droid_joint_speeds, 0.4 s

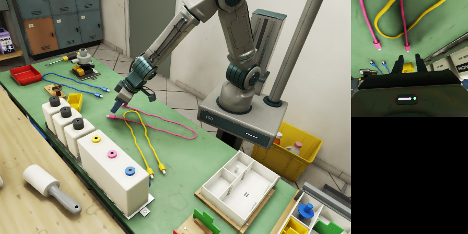R joints 20 26 -21 120 -38 10 -113, 441 -372 920, 20 -49 -85, 93 38 0, 32. Torso joints 494. Camera 1013 182 1502, -70 -35 -62, -51 86 9

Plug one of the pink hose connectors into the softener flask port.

[-0.09, 0.26, -0.17, -0.03, -0.02, -0.23, 0.14, 0.74, 0.000]
